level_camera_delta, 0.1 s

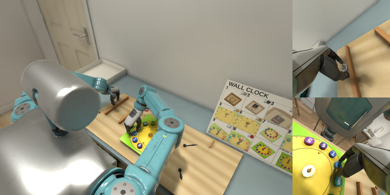R -95 747 650, 1 100 0, -82 0 -58, 12, tips 15 27 124, 16 63 125, 6 45 63. L -227 771 932, -1 100 0, -34 0 -94, 21, tips 15 -21 125, 15 -72 125, 6 -43 74. Base. Camera 801, -3 62 78, 100 4 0

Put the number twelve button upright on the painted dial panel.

R500500500500500500488t501513496i502487496m500500500 L500502500500500500501t500500500i500500500m500500500
